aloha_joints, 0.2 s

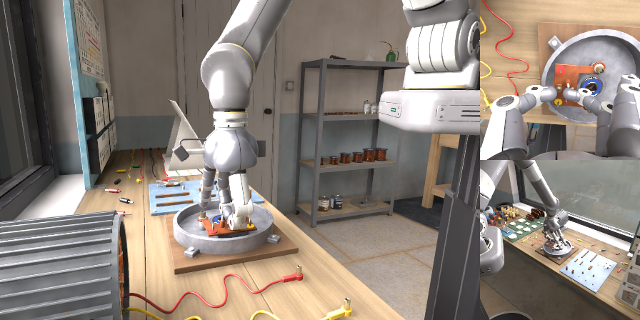R joints -49 44 -18 110 20 35 60, 473 294 51, -2 3 -100, 52 -85 -4, 9, tips 0 -18 158, 30 115 165, 0 15 161, -30 119 162. Torso joints 901. Base. Camera 339 792 286, 23 -95 -22, -97 -23 0
[-0.859, 0.763, -0.312, 1.928, 0.357, 0.612, 1.043, 0.06, 0.000, -0.018, 0.158, 0.030, 0.115, 0.165, 0.000, 0.015, 0.161, -0.030, 0.119, 0.162, 0.901, 0.000, 0.000, 0.000]

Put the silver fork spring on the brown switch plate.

[-0.847, 0.737, -0.331, 1.929, 0.337, 0.644, 1.037, 0.06, 0.000, -0.017, 0.159, 0.030, 0.125, 0.157, 0.000, 0.015, 0.160, -0.030, 0.124, 0.157, 0.901, 0.000, 0.000, 0.000]
